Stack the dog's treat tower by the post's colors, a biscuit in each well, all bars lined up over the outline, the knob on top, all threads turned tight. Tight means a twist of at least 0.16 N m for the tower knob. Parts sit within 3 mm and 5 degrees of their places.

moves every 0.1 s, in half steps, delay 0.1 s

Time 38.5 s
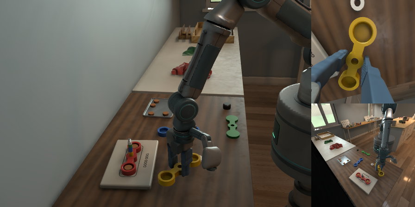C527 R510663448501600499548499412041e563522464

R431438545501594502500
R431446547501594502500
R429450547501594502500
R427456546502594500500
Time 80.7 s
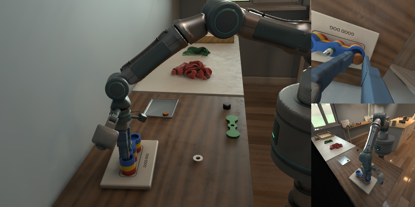C527 R465656455499599489490489401028e548545474

hold
hold
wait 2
R503496503
R503496505
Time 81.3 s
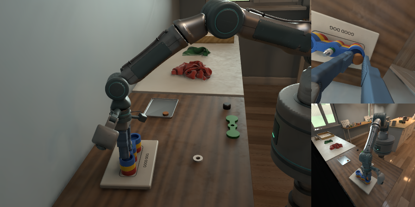C527 R465656455499599489490489401028e548545474

R503496505
hold
hold
R505506503
R505514503
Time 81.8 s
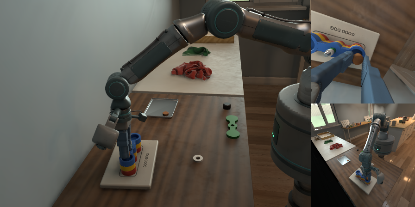C527 R465657456499599489490489401028e548546474

R505518503
R503516503
hold
hold
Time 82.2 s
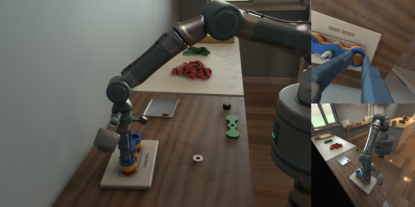C527 R465661456499599489490489401028e547547474

R502498500
hold
R502498500500500500510
hold
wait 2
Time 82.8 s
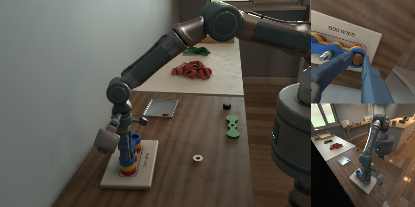C527 R465660456499599489489489401036e547548474

R504496501
R504486501500500500493
R504478501
R504480501
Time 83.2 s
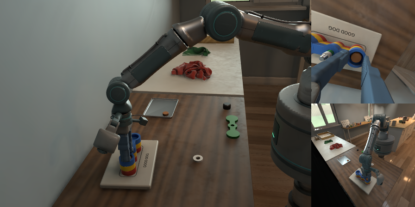C527 R465659456499599490489490401038e547546474

hold
R501496502
hold
hold
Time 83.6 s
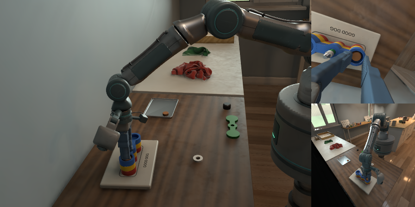C527 R465658456499599490489490401030e548546474

hold
R503480503500498500505
R506462510500496500500
R514450534502488500500
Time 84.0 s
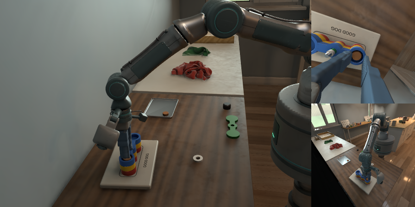C527 R465654457499599490491490401035e548544475

R525450559504480499500
R532460582505472497500
R536476597505468497500
R541490604505468495500
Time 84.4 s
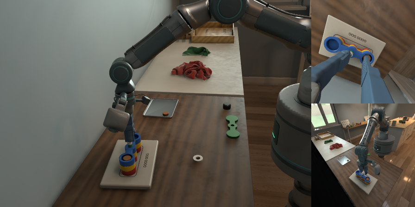C527 R472647475502600493513493401035e552534482

R542496607505468495500
R541500604505466495500
R541506604503466495500
R541510604504468493500
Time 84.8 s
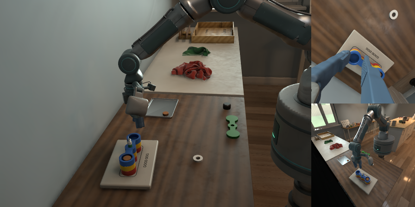C527 R479647494506600497534495406035e555530492

R540512606502468492500
R541514604502468492500
R541516604500468492500
R539518602498468491500
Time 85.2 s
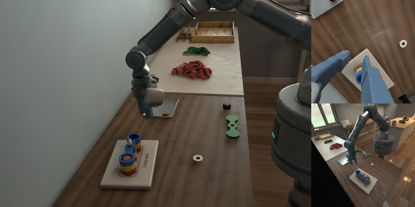C527 R487651517512599499555493417035e556531503

R539520602498468491500
R540522600498468491500
R540524600496468491500
R540526600494468490500
